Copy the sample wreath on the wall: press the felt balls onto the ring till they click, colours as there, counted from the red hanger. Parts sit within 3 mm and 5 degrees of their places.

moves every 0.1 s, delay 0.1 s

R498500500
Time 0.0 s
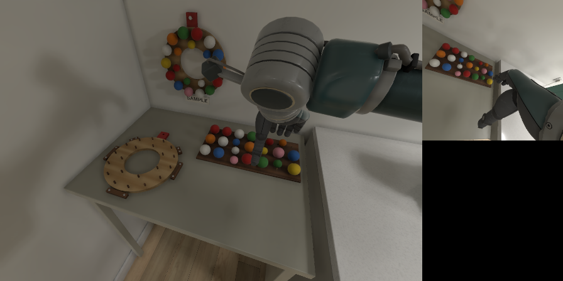C542 R529568323500600500556500583096t515488623i521606624m504606625r487607622l472604602e590523264 E534542

B500501504
B500504513
B500507526
B499511540
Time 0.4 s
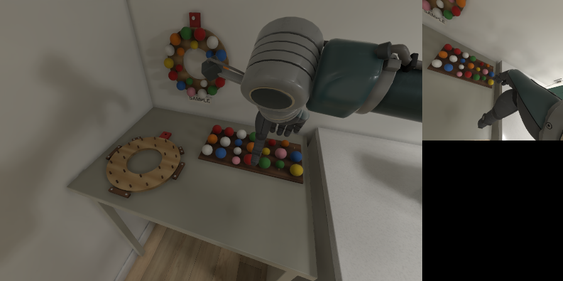C542 R529568323500600500556500583096t515488623i521606624m504606625r487607622l472604602e590523263 E534542

B498514553
B498518564
B498520572
B498521577
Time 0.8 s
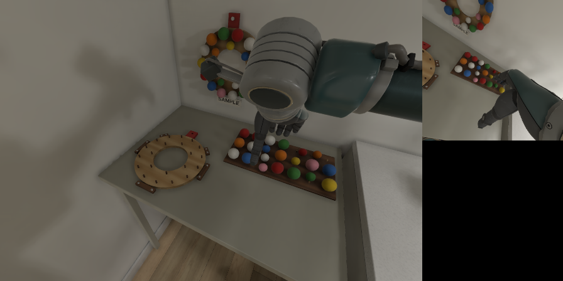C542 R529568323500600500556501583096t515488623i521606624m504606625r487607622l472604602e591523261 E534542

B498522581
B497522582
R499499499 B497522581
B497521576
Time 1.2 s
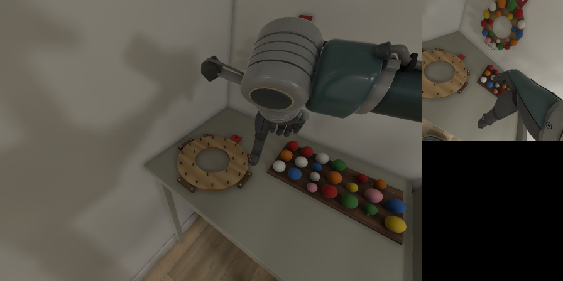C542 R529568323500600500556501583096t515488623i521606624m504606625r487607622l472604602e592523261 E534542

B498519570
B499517561
B499514551
B499511539
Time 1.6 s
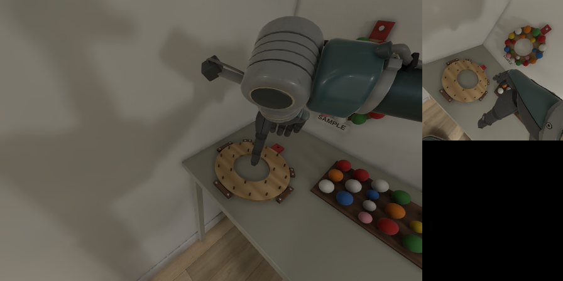C542 R529568323500600500556500583096t515488623i521606624m504606625r487607622l472604602e591523262 E534542

B499507526
B500503512
hold
hold
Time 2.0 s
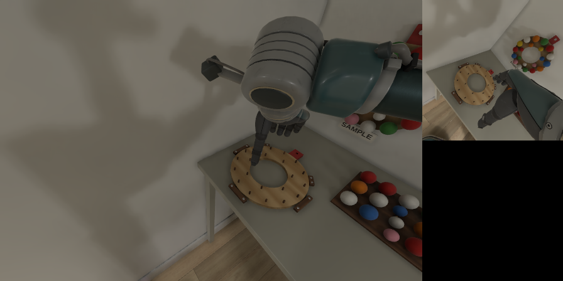C542 R529568323500600500556500583096t515488623i521606624m504606625r487607622l472604602e590523264 E534542

hold
hold
hold
E493499
E472496
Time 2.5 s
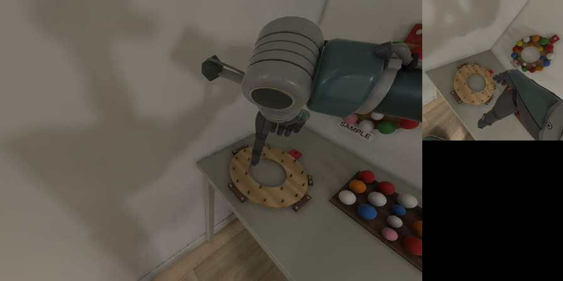C542 R529568323500600500556500583096t515488623i521606624m504606625r487607622l472604602e590523264 E534542

E439491
E405486
E381482
E375481
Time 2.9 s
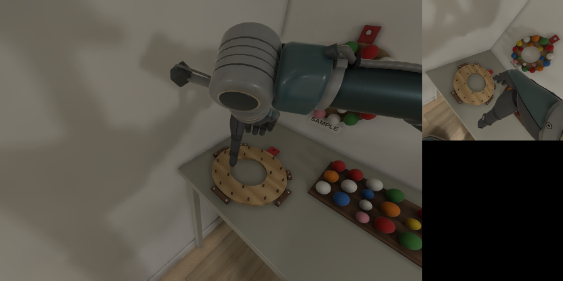C540 R512568327500600500540500592096t515488623i521606624m504606625r487607622l472604602e582523279 E524540

E388483
E418487
hold
hold
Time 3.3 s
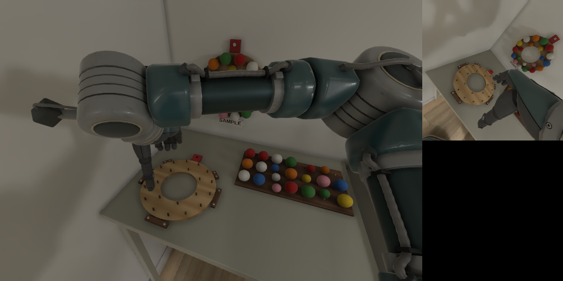C536 R466570321500600500494500600096t515488623i521606624m504606625r487607622l472604602e550525310 E497536

hold
hold
hold
hold
hold
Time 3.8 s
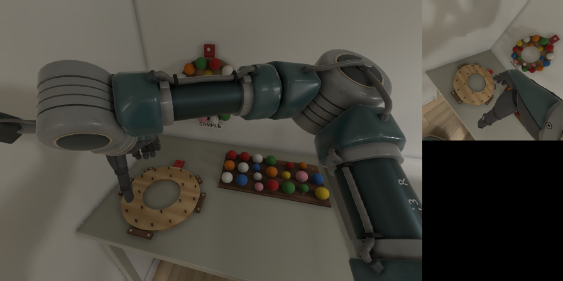C535 R460570318500600500486500599096t515488623i521606624m504606625r487607622l472604602e544525314 E493536

hold
Ri501500500r500492501l500499501
Ri502500500m501500500r500462496l502480507
Rm502500500r502438471l505448498
Ri502500500m502500500r502448450l507439471
Rr503476452l505461452
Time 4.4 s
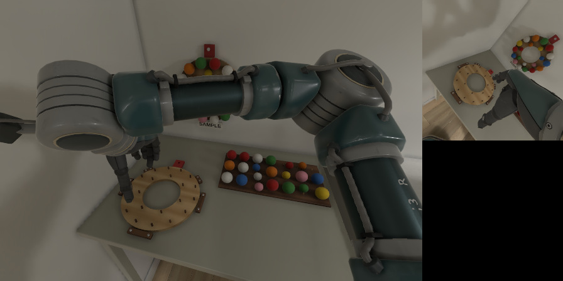C535 R460570318500600500486500599096t515488623i523605624m505606625r488551604l475563606e544525314 E493536

Rl502488465
Rl500500484
Rl500501495
R501501501t500505501i500492501m500494500
